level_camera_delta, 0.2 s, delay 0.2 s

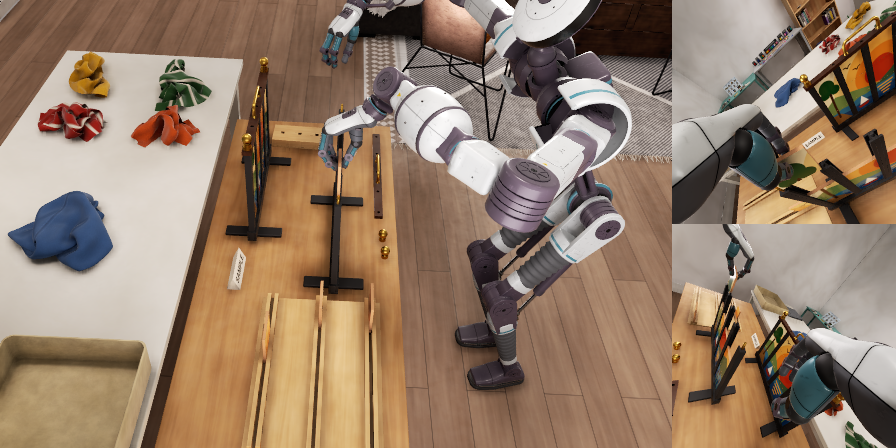R 51 1017 1893, -11 99 -13, -65 -17 -74, 41, tips 21 27 153, 30 88 155, 6 88 154. L 51 1021 1360, -4 99 -12, 100 4 -1, 3, tips 22 -45 153, 31 -68 154, 6 -69 154. Base. Camera 1453, 3 67 74, 100 -4 0

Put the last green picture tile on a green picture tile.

R500500500500500500501t500500500i500500500m500500501 L500507496509500500497t502483494i499511496m500506497 B500500500
